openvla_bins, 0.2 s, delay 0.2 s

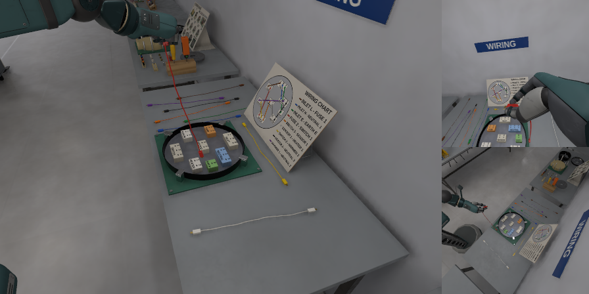R -138 -266 661, -4 4 100, 100 -4 5, 2, tips 17 34 124, 16 58 127, 7 45 64. Base. Camera 766, 0 -76 -65

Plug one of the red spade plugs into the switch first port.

128 128 128 128 128 128 0 128 128 128 128 128 128 128 128 128 116 128 131
